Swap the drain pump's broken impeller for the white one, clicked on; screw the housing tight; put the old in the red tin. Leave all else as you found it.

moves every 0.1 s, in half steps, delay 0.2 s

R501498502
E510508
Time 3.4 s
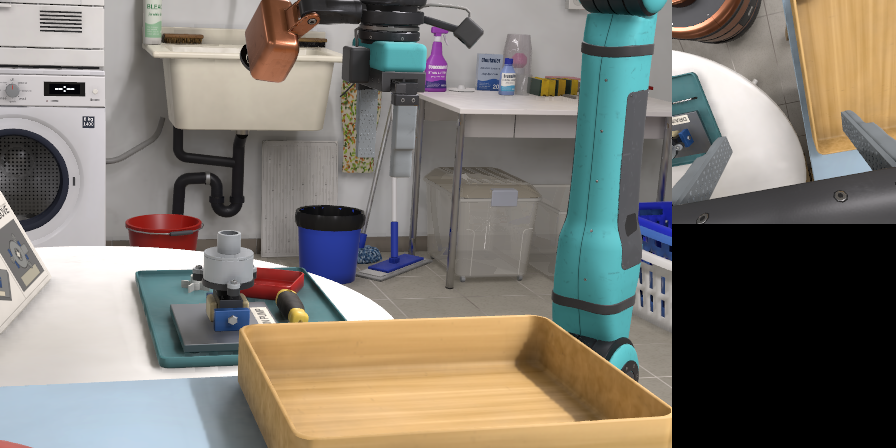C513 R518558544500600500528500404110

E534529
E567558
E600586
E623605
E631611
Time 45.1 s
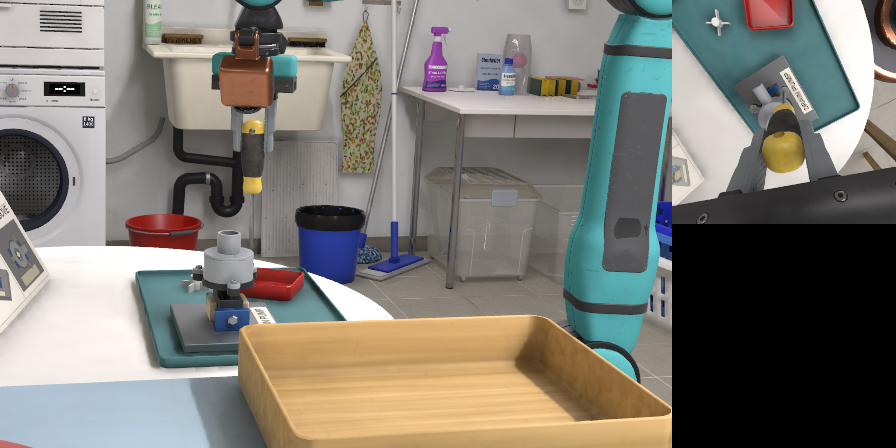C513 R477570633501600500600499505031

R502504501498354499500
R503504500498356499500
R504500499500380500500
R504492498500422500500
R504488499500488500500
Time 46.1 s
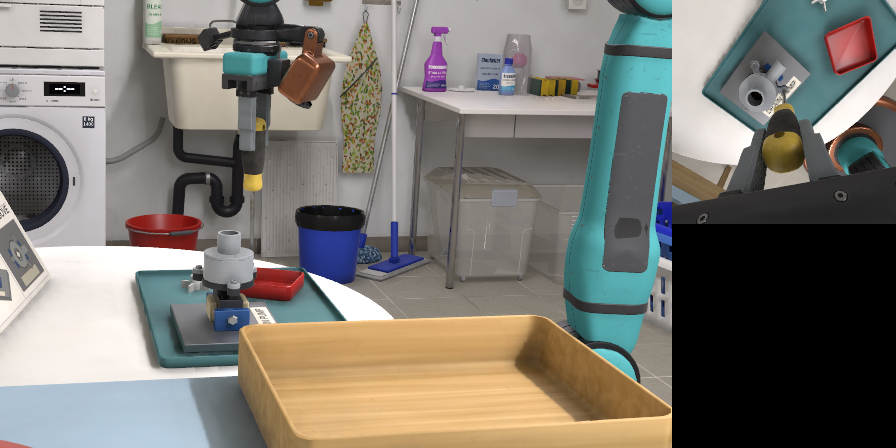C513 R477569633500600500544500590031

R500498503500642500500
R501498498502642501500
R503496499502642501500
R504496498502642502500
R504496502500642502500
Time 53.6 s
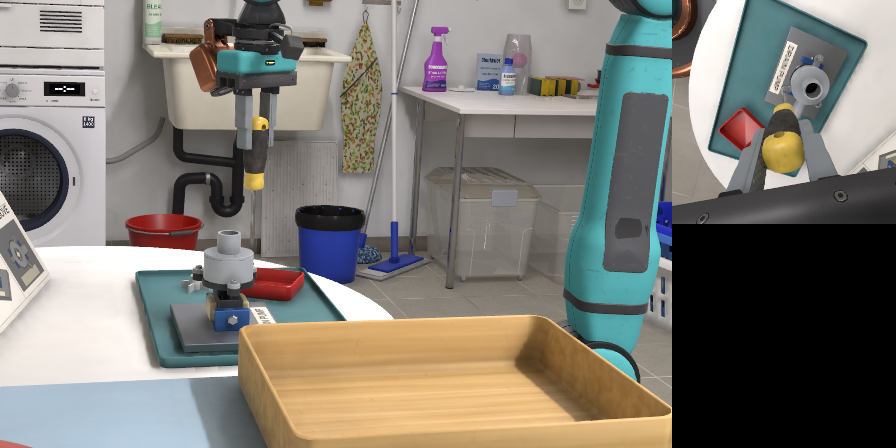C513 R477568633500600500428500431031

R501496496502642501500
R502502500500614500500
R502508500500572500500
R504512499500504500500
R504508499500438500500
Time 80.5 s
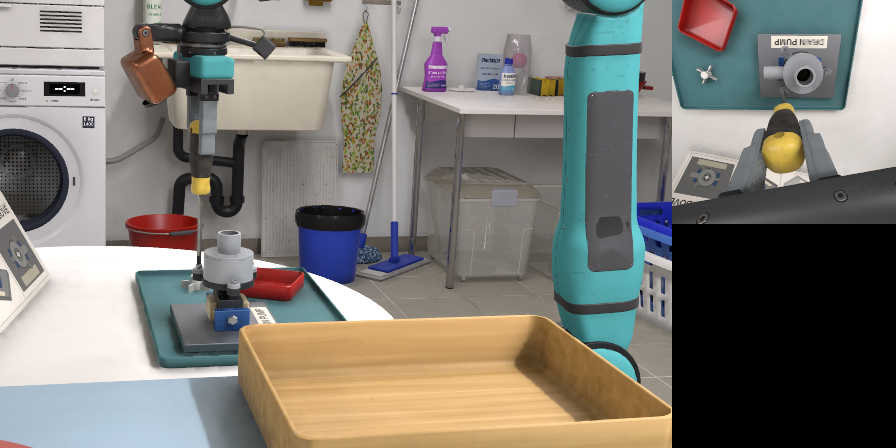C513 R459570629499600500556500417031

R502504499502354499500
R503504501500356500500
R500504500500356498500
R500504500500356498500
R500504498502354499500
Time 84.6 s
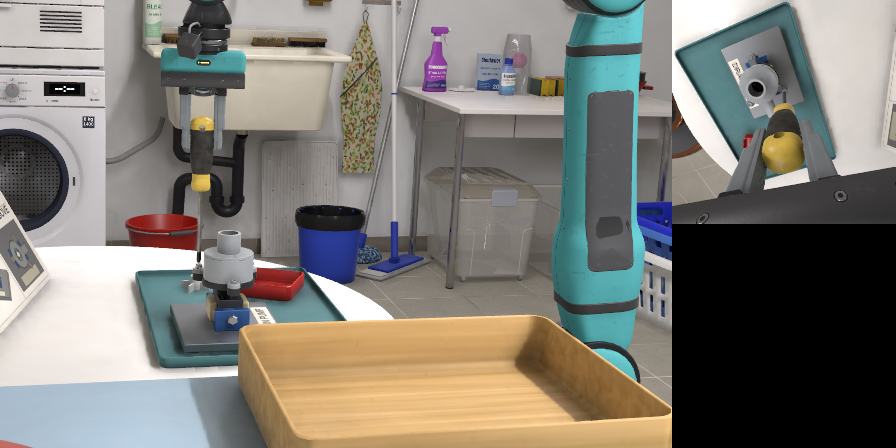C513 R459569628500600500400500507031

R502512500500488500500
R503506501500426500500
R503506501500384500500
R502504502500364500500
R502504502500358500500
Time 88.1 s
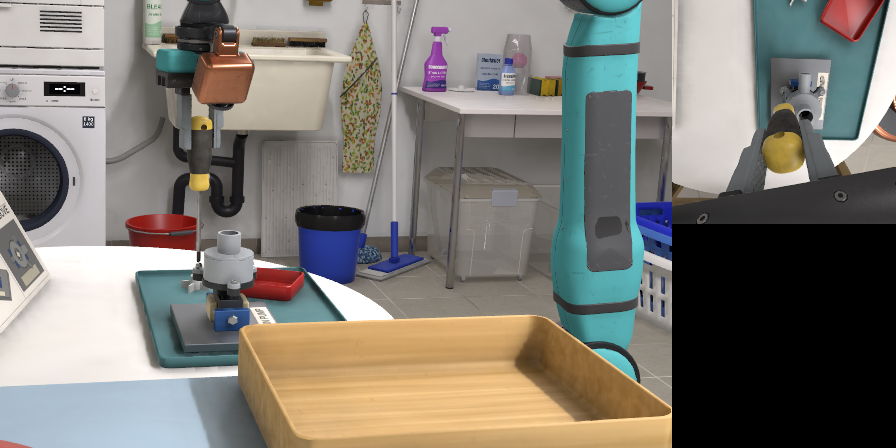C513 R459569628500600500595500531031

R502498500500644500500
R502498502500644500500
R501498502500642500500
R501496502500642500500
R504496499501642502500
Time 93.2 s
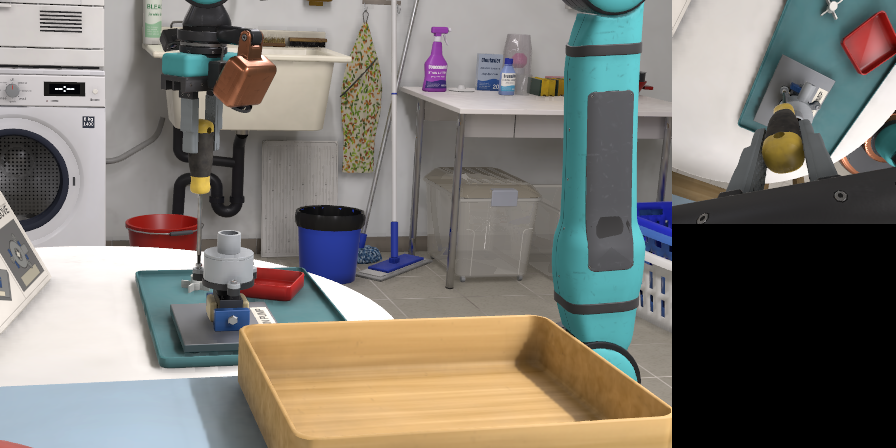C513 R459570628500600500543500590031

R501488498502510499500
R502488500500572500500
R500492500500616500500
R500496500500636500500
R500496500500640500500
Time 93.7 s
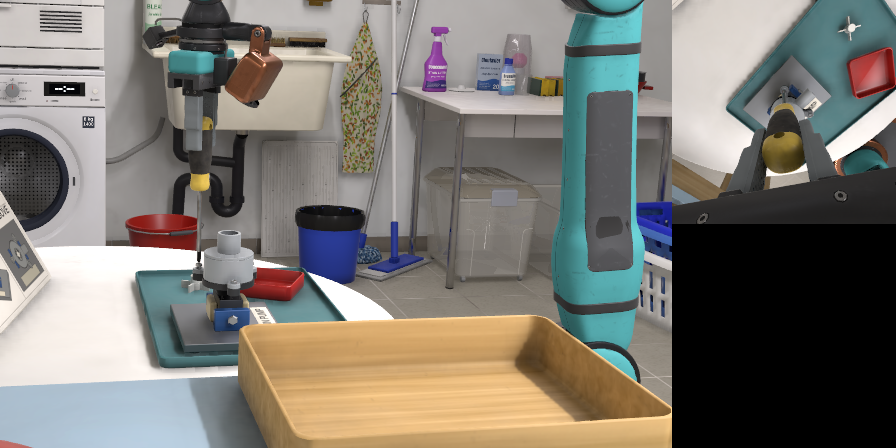C513 R459569628500600500548500588031

R500498500500642500500
R503496502499642502500
R503498504499642502500
R503496503499642502500
R502498502500642500500
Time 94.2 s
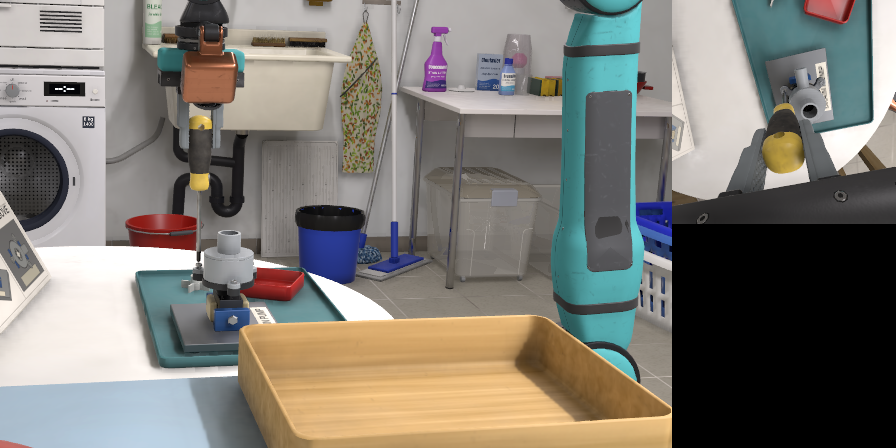C513 R459569628500600500599500517031

R502498502500642500500
R503498501500642500500
R503496501500644500500
R503496500500644500500
R503496502500644500500
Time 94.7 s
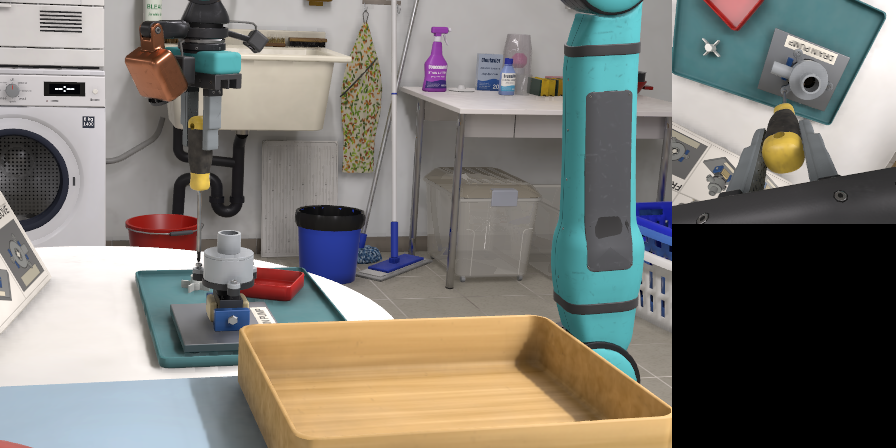C513 R459569629500600500567500425031

R503498499502642501500
R504498499502642500500
R504498498502642500500
R504496501500642500500
R503496501500642500500
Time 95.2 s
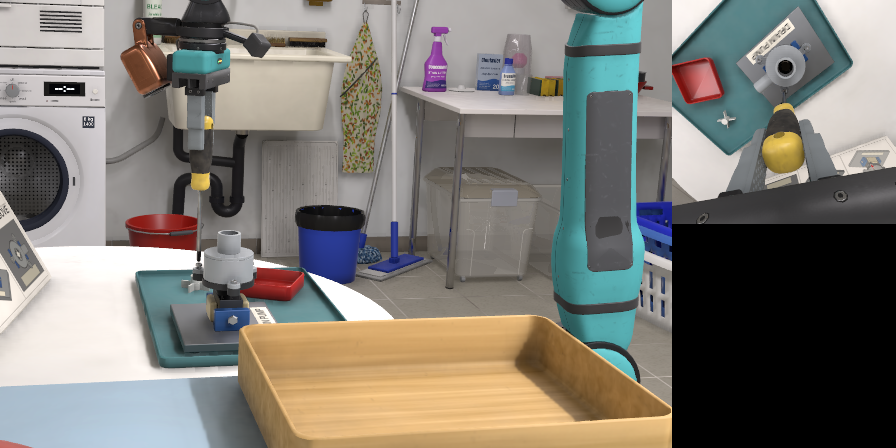C513 R459569629500600500462500407031

R503496501500644500500
R504498499500644500500
R504498498500644500500
R503498499500642500500
R502502498500614500500
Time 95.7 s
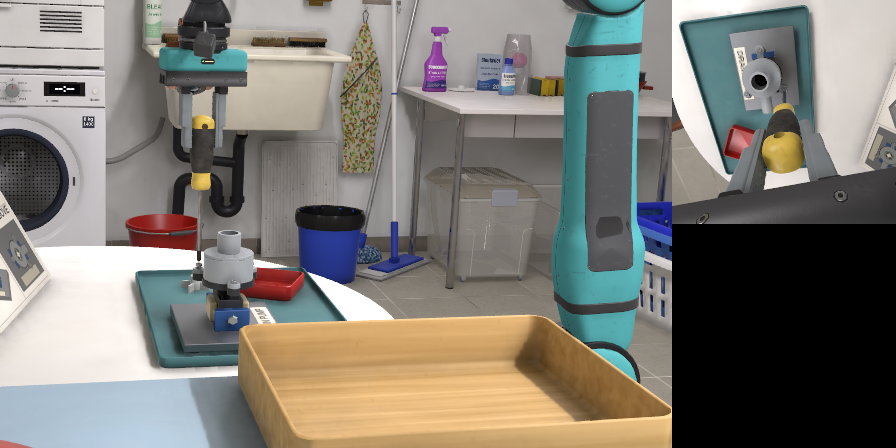C513 R459569629500600500404500473031

R502510500500570500500
R504512499500502500500
R502508499500438500500
R502504499502390499500
R500504500502366498500
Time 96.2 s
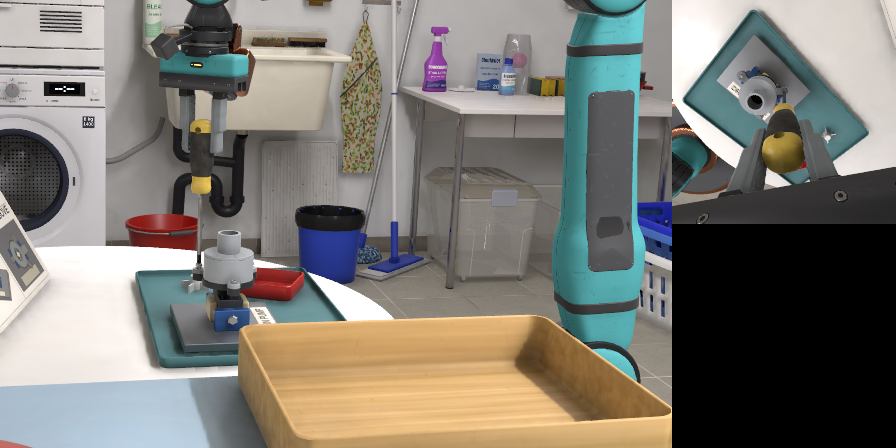C513 R460570628499600500404499527031

R500504502500358498500
R500504500500356498500
R504504501500356500500
R502504501500356500500
R501504501500354500500
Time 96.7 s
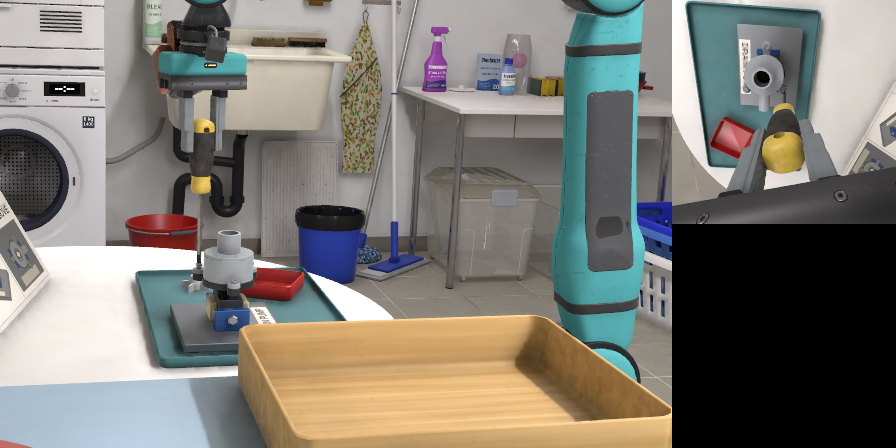C513 R459570628500600500420500440031

R500504503499354498500
R501504502500354500500
R502504502500356500500
R500504502500356500500
R500504502500354500500
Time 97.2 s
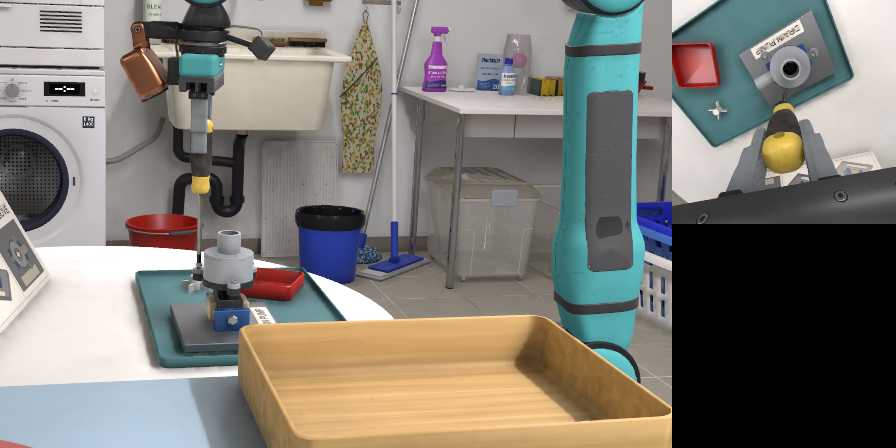C513 R459570629500600500509500400031

R498504499501354498500
R503504499502354501500
R503504500501356501500
R500504500500356500500
R501504497502356499500
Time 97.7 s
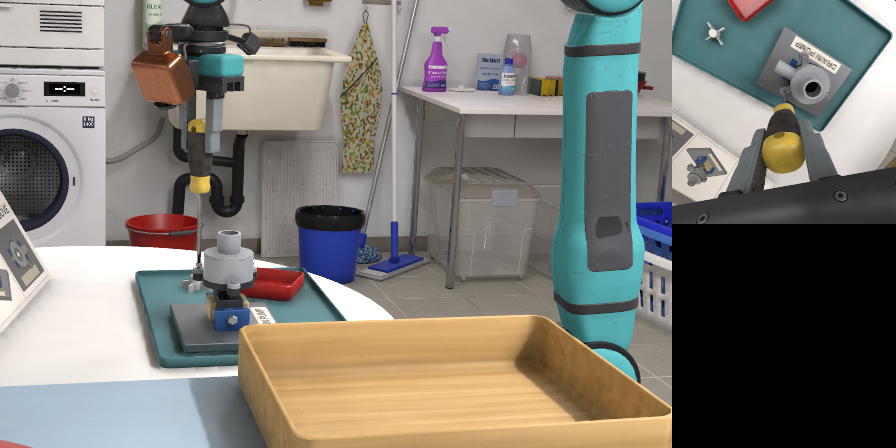C513 R459570628500600500593500464031

R502504498502354500500
R500504500500354500500
R502504500500354500500
R502504501500354500500
R503504500500354500500
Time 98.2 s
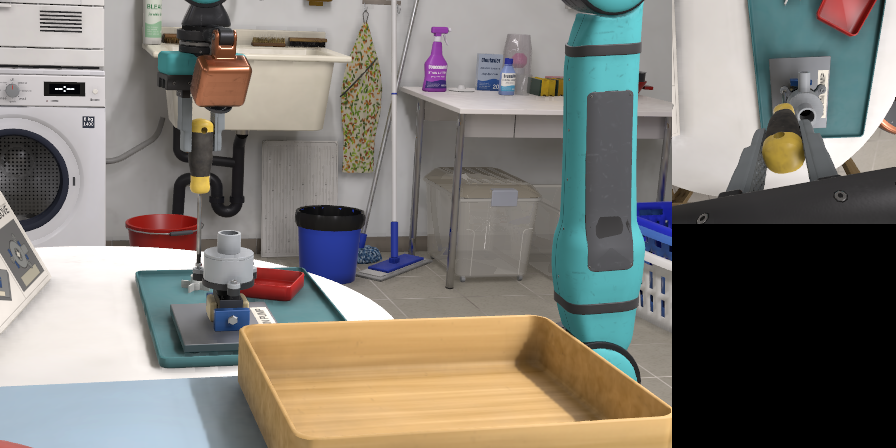C513 R459570628500600500585500552031

R503504500500376500500
R503504501500418500500
hold
hold
hold
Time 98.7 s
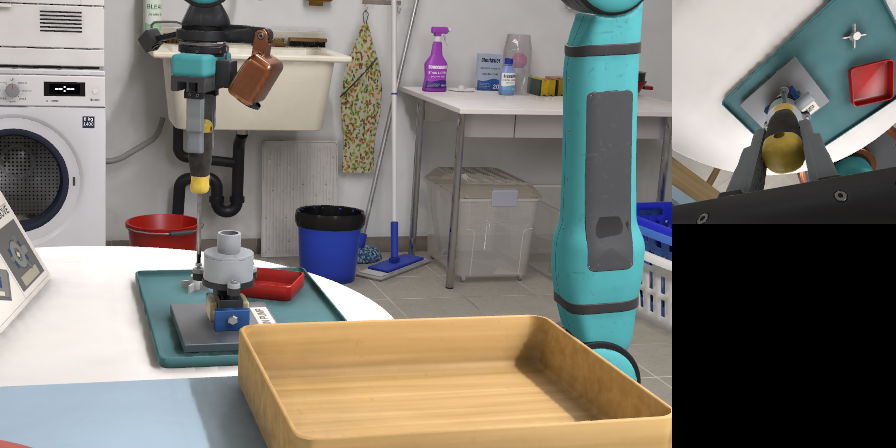C513 R459570628500600500517500598031

hold
R502500500
R502494500500502500500
R502480500500516500500
R504466499500538500500
R506456497500572500500
R507454494500600500500
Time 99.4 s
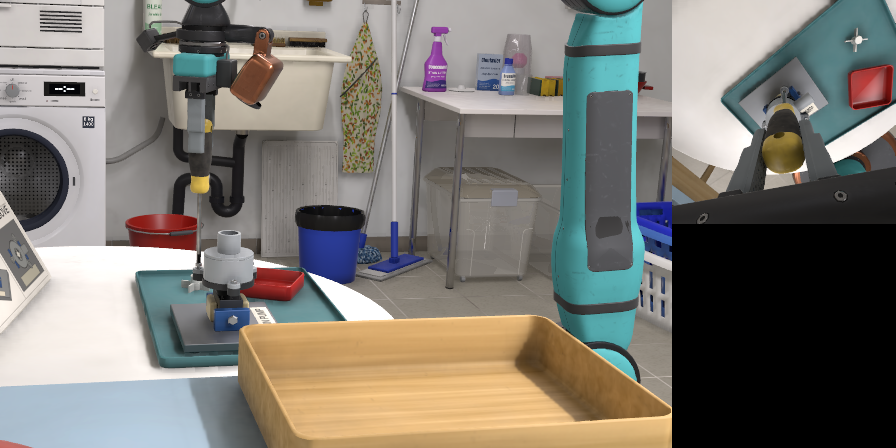C513 R459569628500600500518500598031

R507458491500620500500
R510464490500630500500
R511468489500636500500
R512472486500640500500
R512474486500642500500
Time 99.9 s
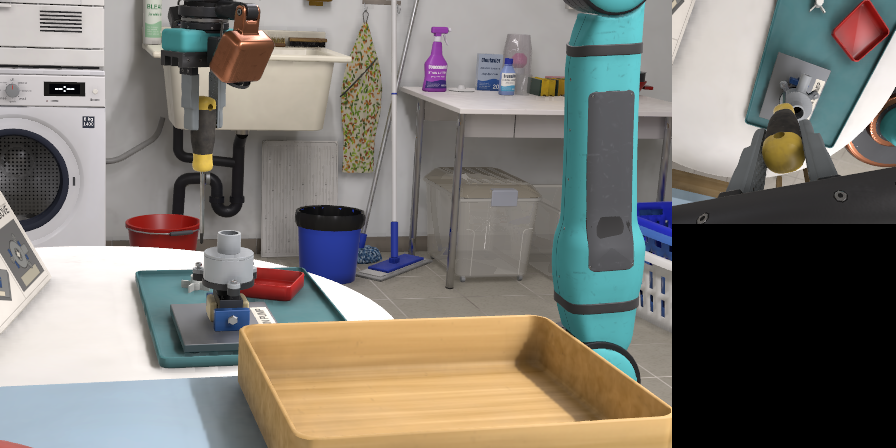C513 R460561627500600500575500566031

R513478486500642500500
R518480486500640502500
R519484484500640502500
R518486484501640502500
R517486485500640500500
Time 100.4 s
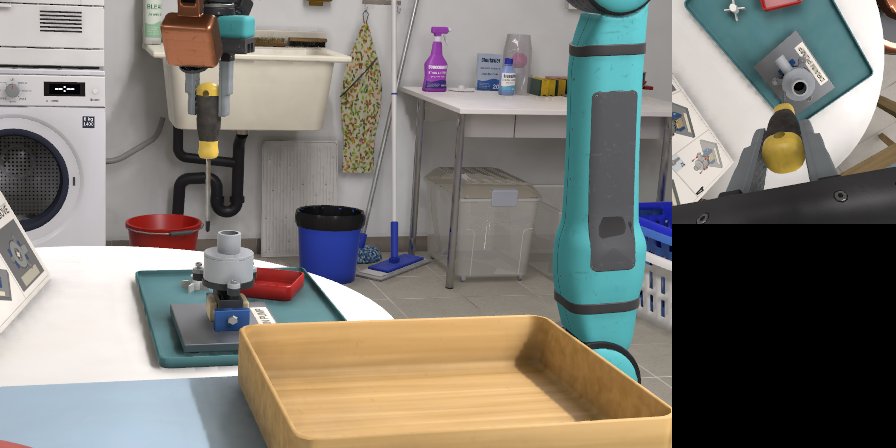C513 R463556624500600500593500463031

R516488485500640500500
R517490483500640500500
R516492484500640500500
R518494483500640500500
R518496484500640500500
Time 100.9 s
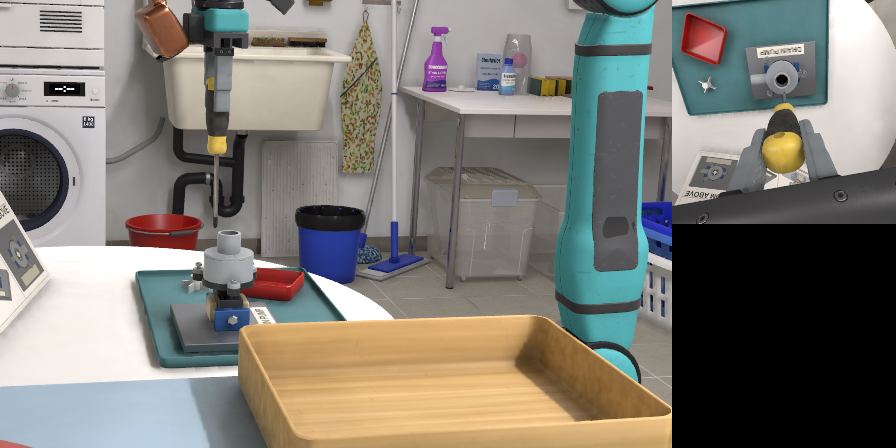C513 R465554621500600500530500404031

R519498484500640500500
R518502484500638500500
R518504483500638500500
R517508483500638500500
R517510483500640500500
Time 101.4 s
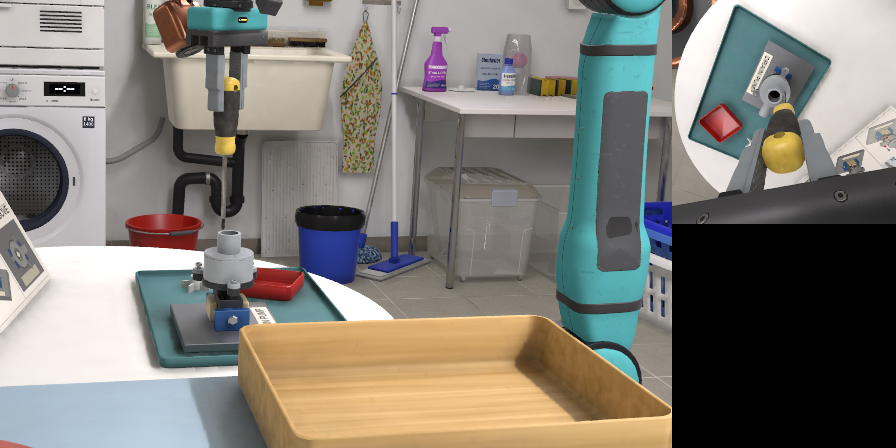C513 R469554617500600500436500423031

R516514483500640500500
R516518482500640500500
R514528483500638500500
R512536485500634500500
R507546489499618498500
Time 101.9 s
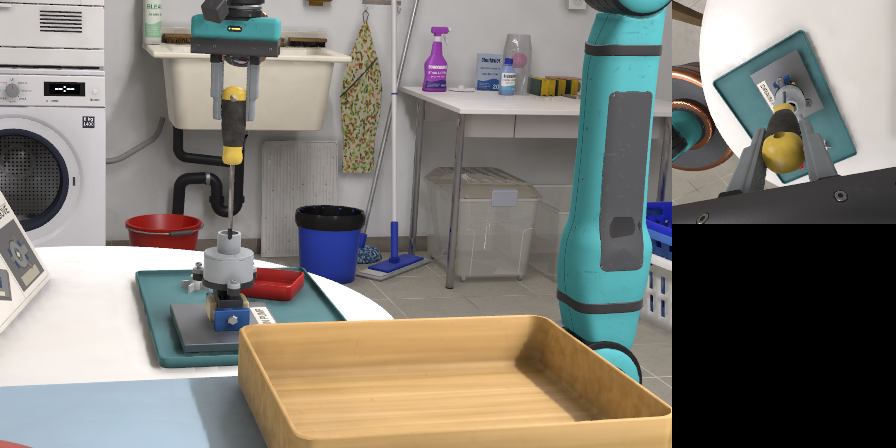C513 R472558614500600500402500520031

R505550493499596498500
R502544496499564498500
R506532497500536500500
hold
hold
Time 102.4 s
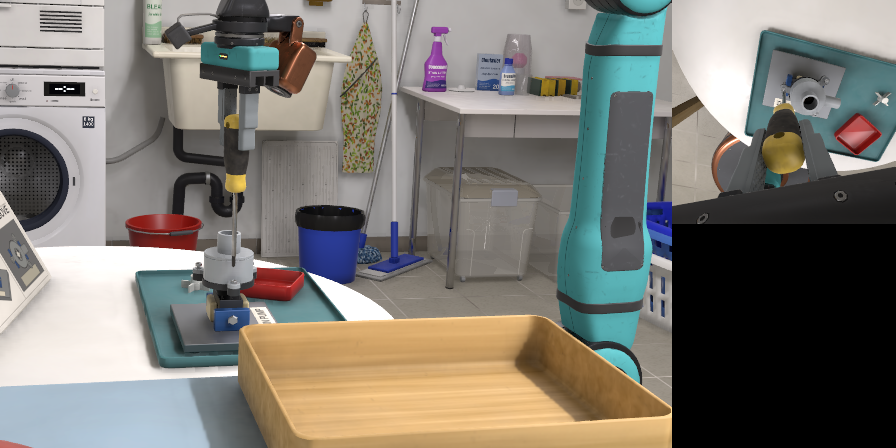C513 R473567611500600500439500579031

R502500501
hold
hold
hold
R502500501
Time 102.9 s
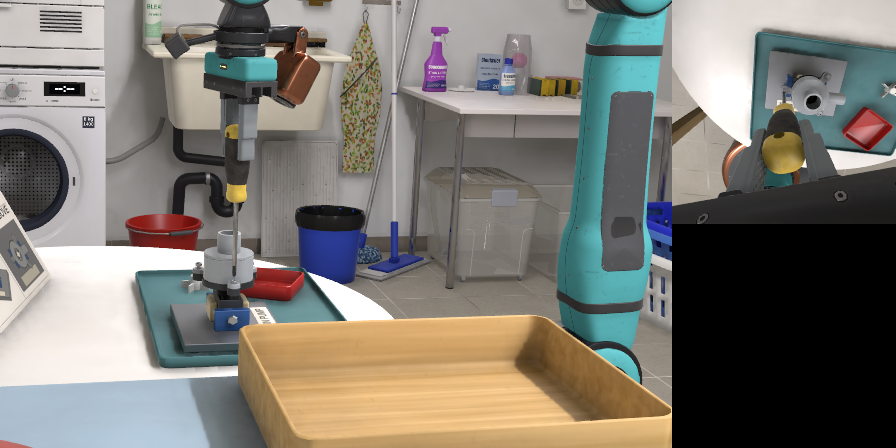C513 R473569611500600500442500582031

R503502502499502502500
R503508502
R503510502
R502510501500500500500
R500508500500492500500
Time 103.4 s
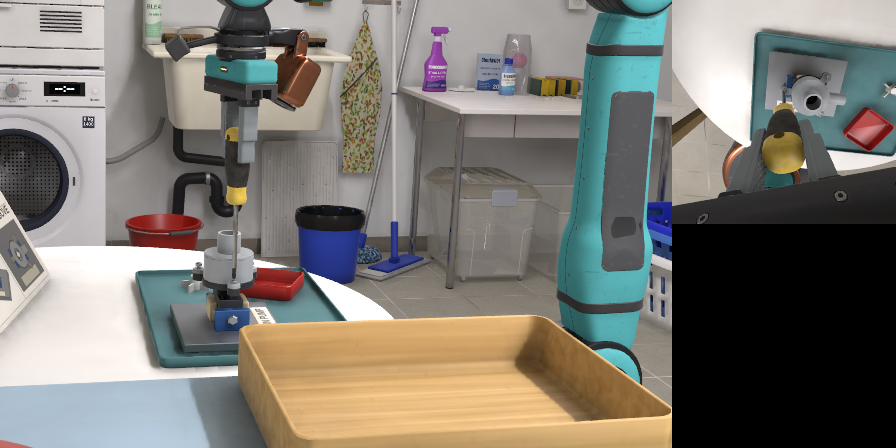C513 R473570612500600500443500582031

R502506501500454500500
R502506501500410500500
R502506501500374500500
R501506501500358500500
R501506502500354500500
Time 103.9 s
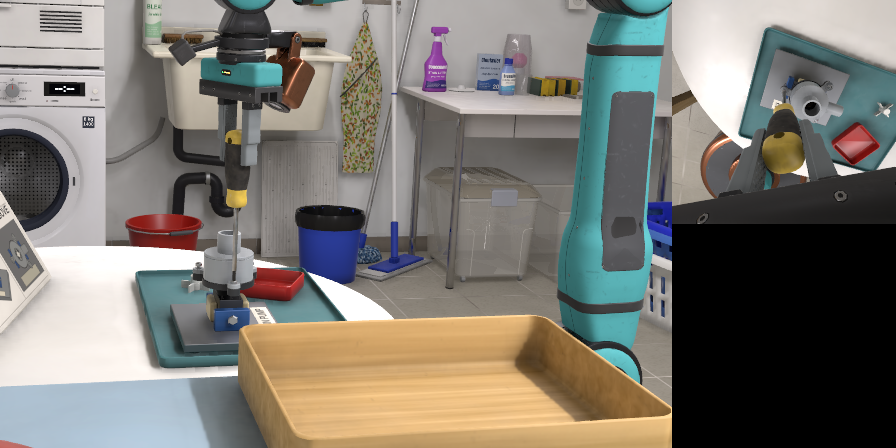C513 R473570612500600500422500562031

R500506500500354500500
R500506500500354500500
R504506502500352502500
R504504501500352502500
R504504502499352502500
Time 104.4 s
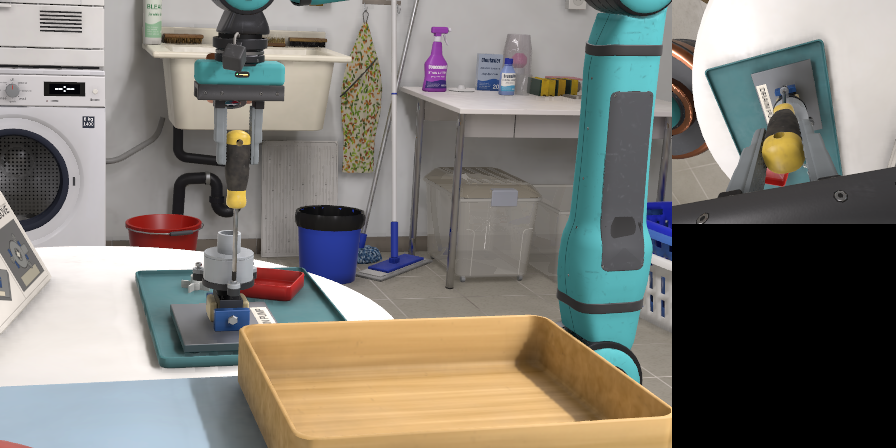C513 R473571612500600500406500466031

R500504500500352500500
R501504502500352500500
R500504500500354500500
R502504499500354500500
R500504500500354500500
